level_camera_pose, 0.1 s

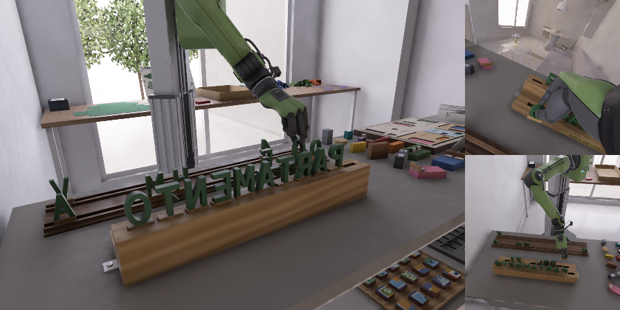R 161 201 706, 27 96 5, 52 -10 -85, 2, tips 15 33 124, 16 58 126, 7 43 72, -10 40 64. Base. Camera 321, -1 32 95, 100 3 0
R540550427527596505552490415002t500500500i500500500m500500500r500500500 B500500500

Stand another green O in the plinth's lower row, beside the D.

R541552418525596509551495414000t500502499i500499500
